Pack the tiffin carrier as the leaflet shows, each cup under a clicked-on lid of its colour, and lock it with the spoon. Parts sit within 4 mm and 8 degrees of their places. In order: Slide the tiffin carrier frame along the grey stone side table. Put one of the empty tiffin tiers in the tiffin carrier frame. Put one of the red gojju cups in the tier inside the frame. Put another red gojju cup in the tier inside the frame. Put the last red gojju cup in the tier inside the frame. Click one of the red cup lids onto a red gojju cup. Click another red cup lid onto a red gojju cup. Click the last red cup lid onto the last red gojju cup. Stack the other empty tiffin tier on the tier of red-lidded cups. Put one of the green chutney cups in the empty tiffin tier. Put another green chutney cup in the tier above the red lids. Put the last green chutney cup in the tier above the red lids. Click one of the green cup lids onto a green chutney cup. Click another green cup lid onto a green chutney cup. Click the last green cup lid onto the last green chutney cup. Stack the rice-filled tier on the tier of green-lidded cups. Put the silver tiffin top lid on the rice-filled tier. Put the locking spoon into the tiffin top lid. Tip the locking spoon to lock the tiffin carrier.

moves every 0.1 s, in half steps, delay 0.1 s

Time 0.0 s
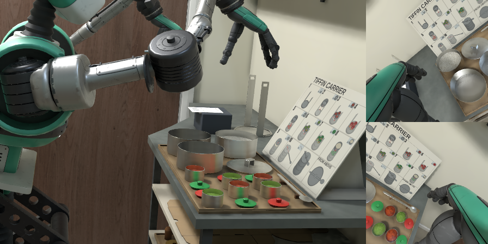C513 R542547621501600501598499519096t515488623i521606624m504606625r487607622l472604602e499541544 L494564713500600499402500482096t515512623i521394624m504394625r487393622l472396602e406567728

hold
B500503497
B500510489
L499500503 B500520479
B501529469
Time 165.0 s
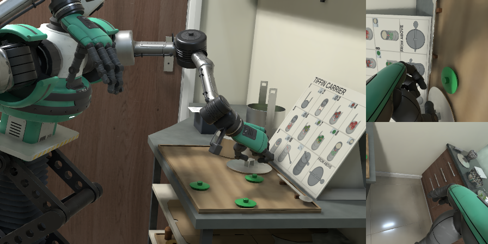C513 R458556557500600500589500454096t515488623i521606624m504606625r487607622l472604602e376559535 L557623654515574566403498523013t518473606i517433607m506456574r490460566l479461560e509553708

L508512482
L503502496
L500498500499502498500
hold
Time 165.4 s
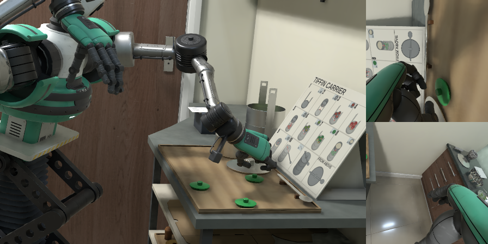C513 R458556557500600500589500455096t515488623i521606624m504606625r487607622l472604602e376559535 L558625650516573566404498526013t518473606i517433607m506456574r490460567l479461560e509556702

L501502502
L501510502
L500520500
L500522500
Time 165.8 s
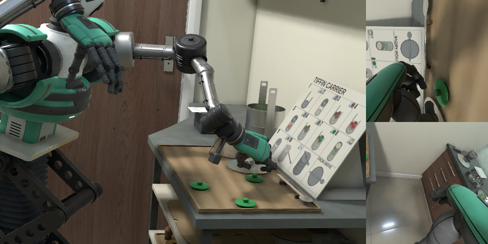C513 R458556557500600500589500454096t515488623i521606624m504606625r487607622l472604602e376559535 L559627650517573566404498527013t518473606i517433607m506456574r490460567l479461560e509556703

L500522500t500498500i500502500
L500516500t500492500i501508500
L500512500t500496500i500501500r500500499
Lt500497499i500502499m500500499r500500498l500500499
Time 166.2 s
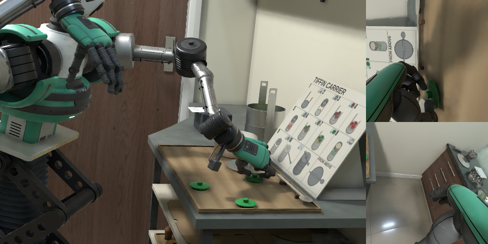C513 R458556557500600500589500454096t515488623i521606624m504606625r487607622l472604602e376559535 L559631650517573566404498527007t518469606i518437608m506456574r490460567l479461560e509559702

Lt500499500i500503500m500500501r500500499l499500500
L500502500t500504501
Lm500500501r500500501
Lt500502500l501500500
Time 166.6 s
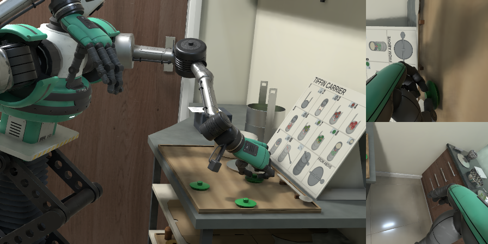C513 R458556557500600500589500455096t515488623i521606624m504606625r487607622l472604602e376559535 L559631650517573566404498527006t517469606i518440607m506457575r490460565l478461560e509559701

Lt500496499i500501499m500500499r500499500
Lt501493498i501504498m500500497r500500497l501499498
Lt501492497i501505497l501500497
L498498501m500500497r500500497
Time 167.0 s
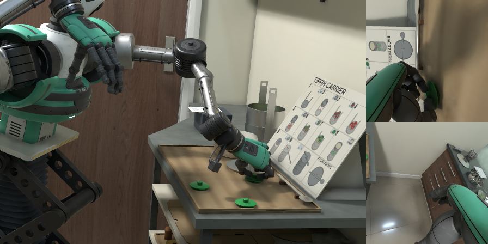C513 R458556557500600500589500455096t515488623i521606624m504606625r487607622l472604602e376559535 L559631650517573566404498527003t517467605i519441606m506457573r490460564l479461558e509560701

L499478503t501494498i501505499m500500497r500500497l500500497
L497454511500502500500t500497500i500503500m500500497r500500497e500468521
L491442533500508500500t500499500i500501500m500500497r500500497l500500498e500456553
L483442560500516500500m500500497r500499497l500499498e497454584
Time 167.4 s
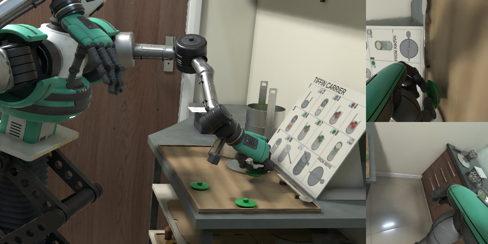C513 R459556557500600501589500455096t515488623i521606624m504606625r487607622l472604602e376559535 L558625652518573566404498528002t518466606i518442607m506456569r490460561l479461555e509557704

L481450581500522500500i500502499m500500497e487458613
L484456594500524500500t500498499i501503499e474464627
L488462601500526500500t500497498i501504498m500499498r499499499l500499499e461476632
L494470604501528502500t500496498m500499498r499499498l500499498e446484633
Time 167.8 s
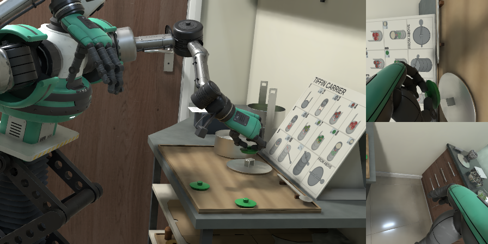C513 R458556557500600501589500455096t515488623i521606624m504606625r487607622l472604602e376559535 L555615669529573562410499544002t518466606i519441607m506456566r490459558l479460553e506547726

L498474607501528502500t500495498i500505498m500499498
L499474606500528500500t500496498i500504498m500499498r500499498
L498480607500528500500e401546626
L501476605500528500500r500499499
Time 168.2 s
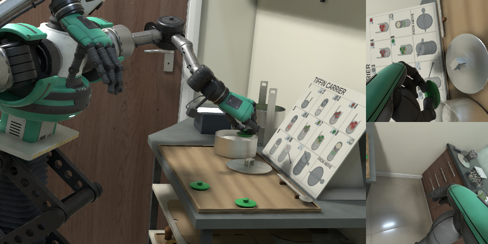C513 R458556557500600501589500455096t515488623i521606624m504606625r487607622l472604602e376558536 L555609692542573554422498562003t517466606i518442607m506455563r490458556l478459551e491547755

L502476606500528500500i501504498
L500476607500528500500t501495498i501505498
L500478610500528500500
L501478609500528500500t501493497i501507497
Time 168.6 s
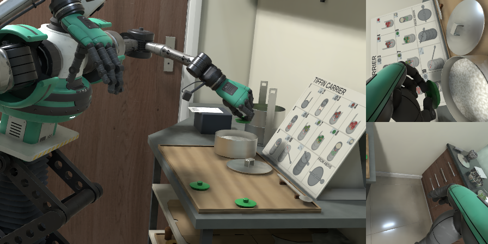C513 R458556557500600501589500455096t515488623i521606624m504606625r487607622l472604602e376559535 L556604714552574543437499578003t518466606i519442607m506455563r490457556l478459551e466560776

L503480608500528500500
L507482606502528499500e431536509
L512484608502528499500e455528502
L514488607500528500500e472522499
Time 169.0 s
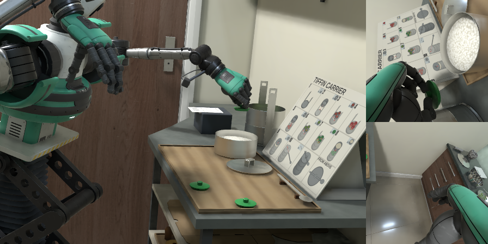C513 R458557557500600501589500454096t515488623i521606624m504606625r487607622l472604602e376559535 L557600737560573532454499589002t518466606i518442607m506455563r490457556l478459551e446571781

L515494597500526500500
L517500584500522500500
L517500564502518499500t500494498i501505498
L513500543502512499500t500495498
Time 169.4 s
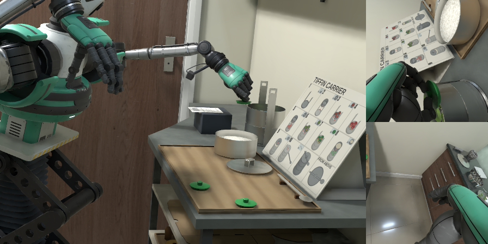C513 R458556557500600500589500455096t515488623i521606624m504606625r487607622l472604602e376559535 L561599757565573521470500595002t518466606i518442607m506455563r490457556l478459551e443573781

L505500522t500497499i501503499
L502500508m500501501r500500501l500500501
Lm500501502r500500502
Li500503498
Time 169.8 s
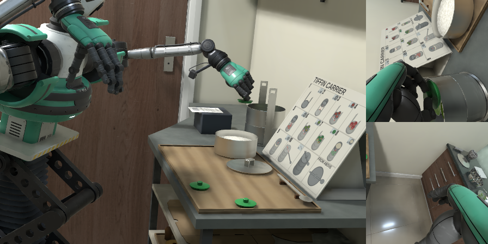C513 R458556557500600500589500454096t515488623i521606624m504606625r487607622l472604602e376559535 L563599761566573518474499597003t517466606i519442608m506455563r490457556l478459552e444573781

L503500501
L522500502504500500500
L544498505508500498500
L554498506508500498500
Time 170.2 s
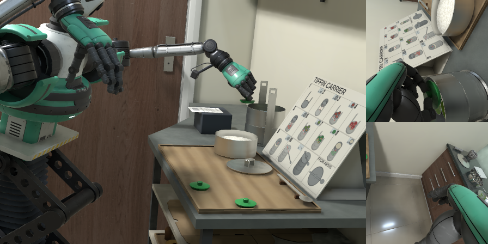C513 R458556557500600500589500454096t515488623i521606624m504606625r487607622l472604602e376559535 L566599761566572520474497596002t517466606i518442607m506456565r490457558l478459552e446572781

L554500506506500499500m500500501r500501501l501501501
L553498505t500496498i501504498r500501500l501500500
L552498503
L551498506m500500499r500499499
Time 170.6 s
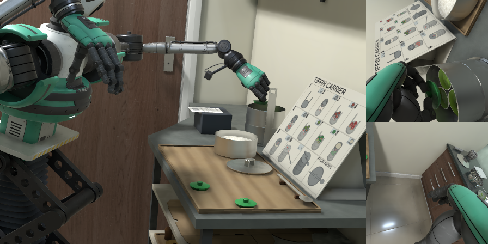C513 R458556557500600500589500455096t515488623i521606624m504606625r487607622l472604602e376559535 L578599763567571522474494596002t517466606i519442607m506456565r490458558l479459553e457565779

L550500507
L542510506t500497499i500503499
L531522503m500500501r500500501
L517530502i501504498m500500501
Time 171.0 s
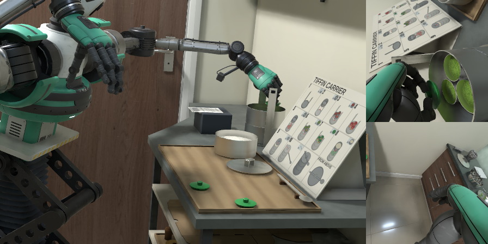C513 R458556557500600500589500454096t515488623i521606624m504606625r487607622l472604602e376559535 L588600764566571523474494596002t517466606i518442607m506456564r490457558l479459552e467559775

L507530501l500500501
L501518502t501497499
Li500503499
hold
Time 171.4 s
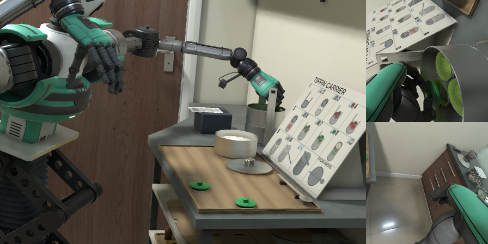C513 R458556557500600500589500454096t515488623i521606624m504606625r487607622l472604602e376559535 L589605764567571523474494596003t517467607i519442607m506456565r490458559l478459553e470558774

L499500498
hold
L499508498503502501500
L497514499504502503500
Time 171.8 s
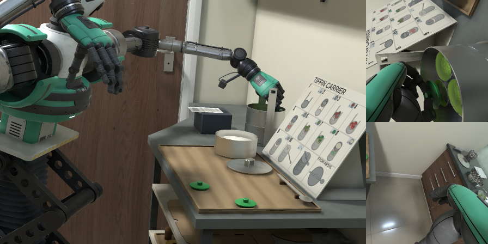C513 R458556557500600500589500454096t515488623i521606624m504606625r487607622l472604602e376559535 L589605764567571523474494596003t518467607i518442607m506456565r490458559l478459553e470558774

L498516501504500503500
L500516500
L501516502
L501516502
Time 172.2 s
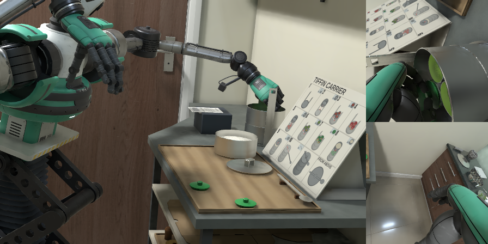C513 R458556557500600500589500455096t515488623i521606624m504606625r487607622l472604602e376559535 L589609764566571524474491596003t518467607i518442607m506456565r490458559l478459553e471558774

L504518503
L504526503t500496498
L505532504t501495498i501504499m500500499r500500499l500500499
L506536506t501494498r500500498
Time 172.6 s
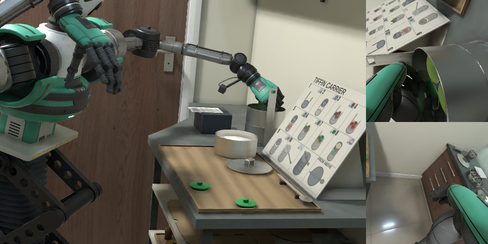C513 R458556557500600501589500455096t515488623i521606624m504606625r487607622l472604602e376559535 L589610764567571524474492596002t517466606i519442606m506456565r490458559l478459553e472559773

L506536506i501505499m500499498l500500498
Lt501493497
L502526503t501492497i501506499r500499499
L499514503m500500499
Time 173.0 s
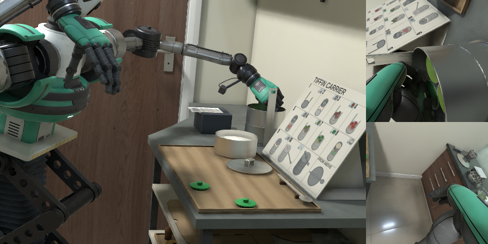C513 R457557557500600501589500455096t515488623i521606624m504606625r487607622l472604602e376559535 L590610764567571523474493596003t517466606i519442605m506455563r490458557l478459551e472559773

L497504502l500499500
L497494502
L497486499
L499482498t501494497i501506497
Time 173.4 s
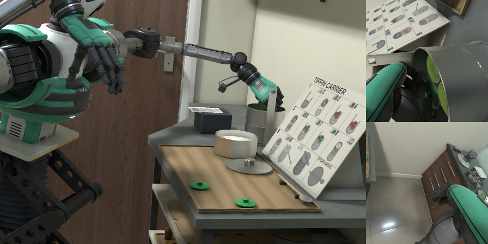C513 R459557557500600500589500454096t515488623i521606624m504606625r487607622l472604602e376559535 L589610764566572524474492596002t517466606i519442607m507455563r490457556l478458551e471559774

L499484498t501497498i501504498
Lt501498499i501503499m500500501r500501501l501501501
Lm500501502
Lt500497499i500503499r500501501
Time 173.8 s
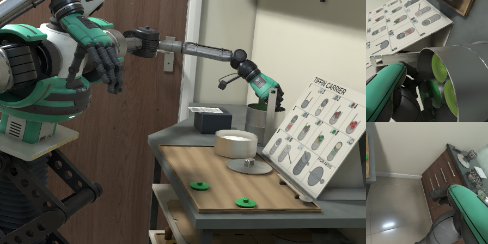C513 R458556557500600500589500454096t515488623i521606624m504606625r487607622l472604602e376559535 L589607764566571524474491596002t518466606i519443607m507455563r490457557l478458552e471559774

Lm500501502r500500501l500500501
L498500501
hold
hold
hold
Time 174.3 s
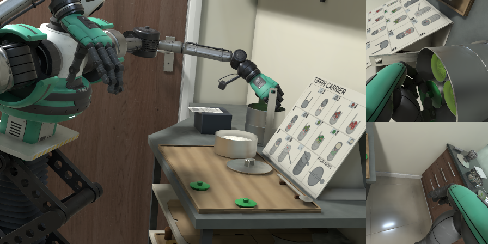C513 R458556557500600500589500455096t515488623i521606624m504606625r487607622l472604602e376559535 L589607764566571524474491596001t517466606i518443608m507456565r490457558l478459553e470559774

L503504498
L505508497
L503508496
L501506497
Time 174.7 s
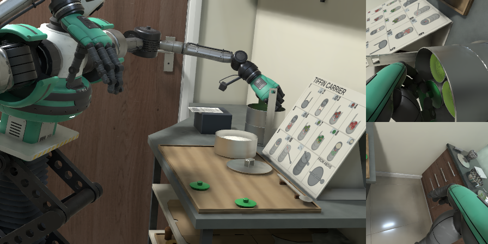C513 R458556557500600500589500454096t515488623i521606624m504606625r487607622l472604602e376559535 L590608764566571524474491596001t517466606i518443608m507456565r490457558l478459553e471559773

Lt500499500i500501500
L500500500t501501500i500499500
Lt501502500
Lt501503500i500498499
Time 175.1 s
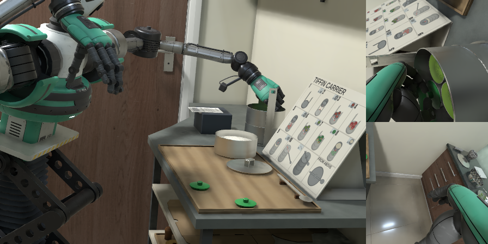C513 R458556557500600500589500454096t515488623i521606624m504606625r487607622l472604602e376559535 L590609763566571524474491596002t517466606i518442608m507456565r490457558l478459553e471559773

Lt500503500i500497500
Lt500505501i499493500m500500501r500501501l500500501
Lt500503500i499493500m500500505r500500503l500500502
L500500500i499493500m500500506r499499504l501502505
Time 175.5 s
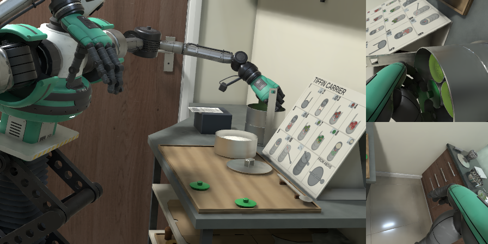C513 R458556557500600500589500455096t515488623i521606624m504606625r487607622l472604602e376559535 L590609763566571524474491596009t517471607i518438607m507456566r490458559l478459553e471559773

Lm500500506r499499504
L500496500t500501500i499495500m500500504r500500502l500501502
L499474498r500500501l500500502
L496452497r500501501
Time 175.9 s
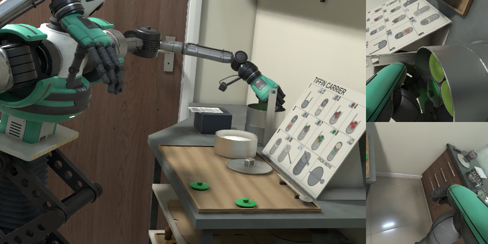C513 R458556557500600500589500454096t515488623i521606624m504606625r487607622l472604602e376559535 L590608763566571524475491596013t518472606i517431607m507456573r490457563l478461557e471559773

L474450499i500502500m500500501
L446460498r500501501
L418474493i500503500r500501501
L401486487
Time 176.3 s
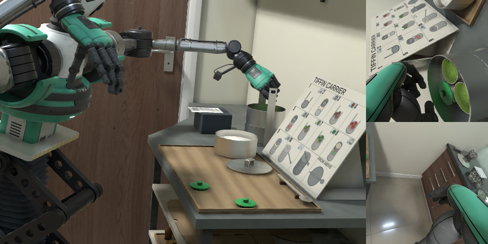C513 R458556557500600500589500454096t515488623i521606624m504606625r487607622l472604602e376559535 L582598762566571524474491596013t517473606i517432607m506456574r490458564l478461559e465560777

L401496471497498504500r500501501
L416502448494494506500r500501501e432536510
L449510421491490509500e470518503
L476516399491486512500r500500501e504496500
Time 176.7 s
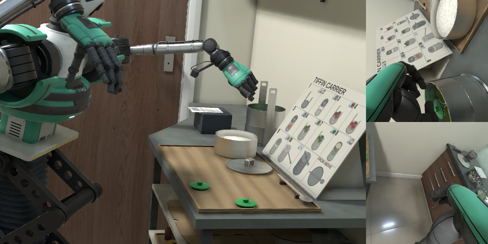C513 R458556557500600500589500454096t515488623i521606624m504606625r487607622l472604602e376559535 L562598754564573524471493596013t517473606i517433607m507456574r490460565l478460559e447569781

L491520390489484513500e524484498
L493520389487484514500
L491516390484484513500
L491518390484482513500
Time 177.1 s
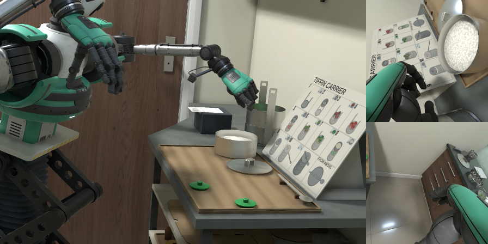C513 R458556557500600500589500455096t515488623i521606624m504606625r487607622l472604602e376559535 L560602731554581525461498592013t517473606i517433607m507456574r490460566l478460559e451567781

L492518392487482514500
L492518392487482514500
L492518392486482512500
L491518390484482513500
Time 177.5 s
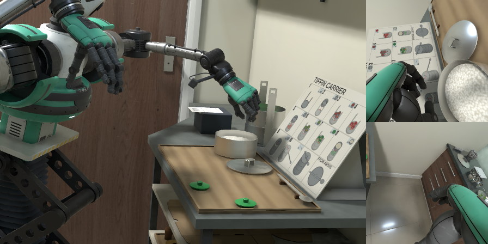C513 R458556557500600500589500454096t515488623i521606624m504606625r487607622l472604602e376559535 L557607707542588523449502586013t517473606i517433607m507456574r490460566l478460559e464561777

L491516390484482513500
L492516392486484512500e576470448
L493518394486484512500
L493516394486482512500
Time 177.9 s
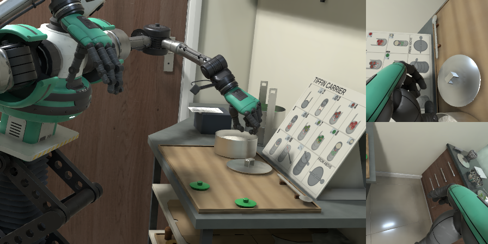C513 R458557557500600500589500454096t515488623i521606624m504606625r487607622l472604602e376559535 L555611684530594519438504578013t517473606i517433607m507456574r490460566l478460559e480555768

L492518392487482514500
L492518392487482514500
L492518392486482512500e557494418
L492518392486484512500e551498414
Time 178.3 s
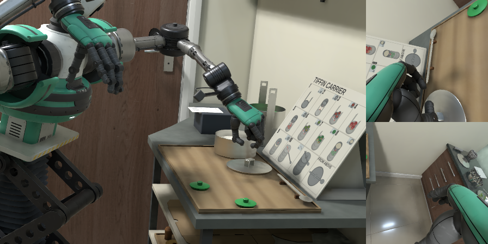C513 R458556557500600500589500454096t515488623i521606624m504606625r487607622l472604602e376559535 L553615660518598513427504569013t517473606i517433607m507456574r490460566l478460559e495552752

L491518393486484512500e544502414
L492520395486482512500e538512412
L493518394485482511500e531516412
L492520395486484512500e524518408
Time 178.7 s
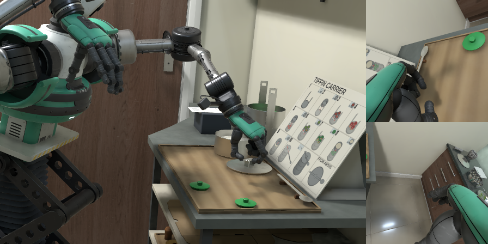C513 R458557557500600500589500454096t515488623i521606624m504606625r487607622l472604602e376559535 L551620636507600505419503558013t517473606i517433607m507456574r490460566l478460559e505553732

L492518395486484512500e517520408
L492518395486484512500e510522407
L493518401487484510500e504524413
L494516412489486509500e498522419
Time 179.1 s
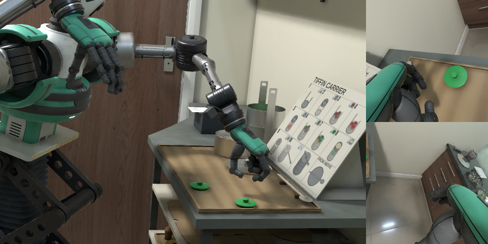C513 R458556557500600500589500454096t515488623i521606624m504606625r487607622l472604602e376559535 L548624613497600496412499548013t517473606i517433607m507456574r490460566l478460559e509557712

L494514432492490507500
L497506454493494504500
L499506478497496502500
hold
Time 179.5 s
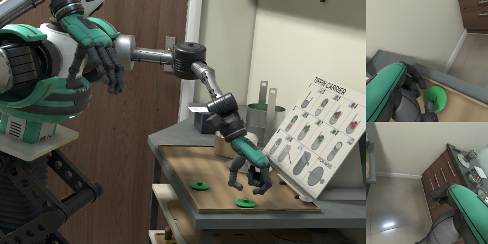C513 R458557557500600500589500455096t515488623i521606624m504606625r487607622l472604602e376559535 L547627599492599490409497542013t517473606i517433607m507456574r490460566l478460559e508561698

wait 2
L500498500
hold
L500496500
hold
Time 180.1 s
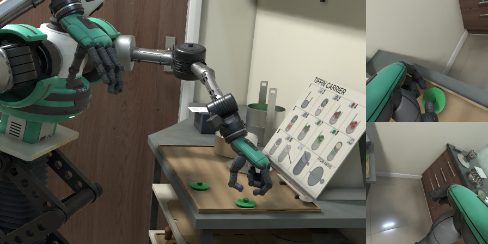C513 R458556557500600500589500454096t515488623i521606624m504606625r487607622l472604602e376559535 L547627599492599490409497541013t517473606i517433607m507456574r490460566l478460559e508562697

hold
L500500500
hold
L500502500
L498510501
L498520501
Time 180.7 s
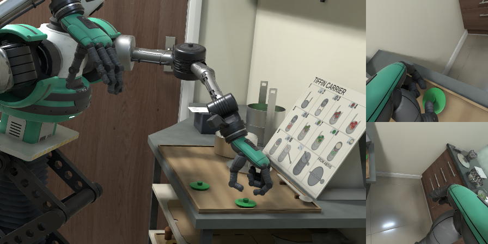C513 R458556557500600500589500454096t515488623i521606624m504606625r487607622l472604602e376559535 L547627599493599490409497541013t517473606i517433607m507456574r490460566l478460559e508562697

L497524499
L498522501t500497500i500502500
L498516501t500495500i501508500
L501512502i501510500
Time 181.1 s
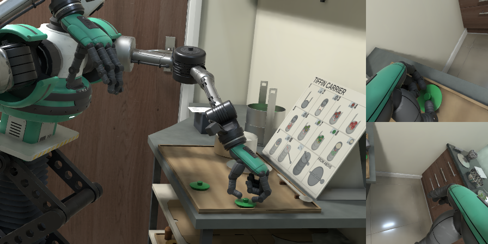C513 R458556557500600500589500454096t515488623i521606624m504606625r487607622l472604602e376559535 L547632599492599490409497541011t517471606i517434607m507456574r490460566l478460559e508564696

Li501505500
L500502500i500504500
Lt500502499i500501499
Lt500499498i500503498m500500498r500500498l501500499
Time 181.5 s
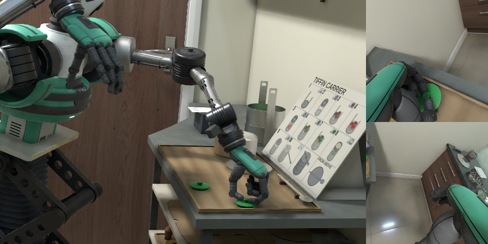C513 R458556557500600500589500455096t515488623i521606624m504606625r487607622l472604602e376559535 L547633599493599490409497541004t517468607i518441608m507456574r490460566l478460559e508565696

Lt501496497i501505497m500500497r500500497l501500497
Lm500500497
Lt501495498i501506498m500500497r500500497
Li501507498m500500497r500500497l500500498
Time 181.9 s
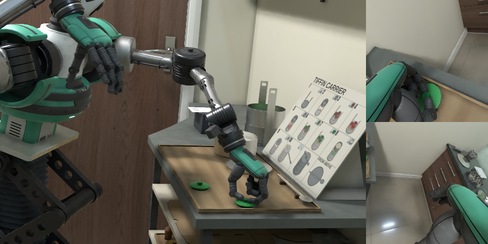C513 R458556557500600500589500454096t515488623i521606624m504606625r487607622l472604602e376559535 L547633599493599490409497541002t518467605i519442607m507456571r490460563l479460556e508565696

Lm500500497l500500498
Lt499496498m500500497r500500497l500499498
L499488503m500500497l501499498
L499466507m500500497r500499497l500499498e503476510
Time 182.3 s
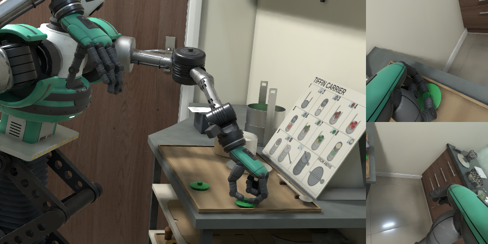C513 R458556557500600500589500454096t515488623i521606624m504606625r487607622l472604602e376559535 L547633599493599490409497541002t518466606i518442608m507456567r490460560l479460554e508565696

L501454527
L503458558m500500497r500499498l500499498
L504470585
L504478601e499480597
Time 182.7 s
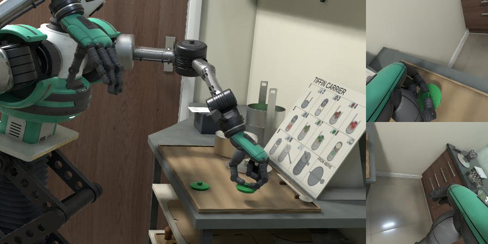C513 R458557557500600501589500455096t515488623i521606624m504606625r487607622l472604602e376559535 L547624607493599490409498541002t518466606i518442608m507456564r490459557l478459552e509560703

L505482607i502508496m500499499r500499499e491484603
L505484607e483486601
L504484605e477490598
L504482605e470492597
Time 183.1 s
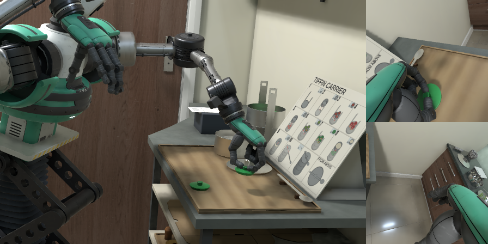C513 R458556557500600501589500455096t515488623i521606624m504606625r487607622l472604602e376559535 L548621630493599489409498541002t518466606i519443608m507455562r490458556l478458551e508557725

L505484607e463496594
L506482609e455498592
L505484607e449498588
L505484607e445502581
